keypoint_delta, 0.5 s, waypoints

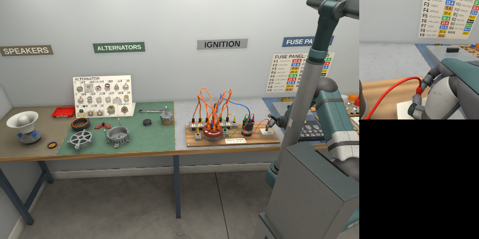R 541 954 1252, -43 83 35, 56 -5 83, 0, tips 18 35 106, 19 56 108, 7 45 62. Base. Camera 1895, -1 58 81, 100 2 0

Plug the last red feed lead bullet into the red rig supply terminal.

R500511498496500496501500504t502518489i504484489m500500500 B500500500
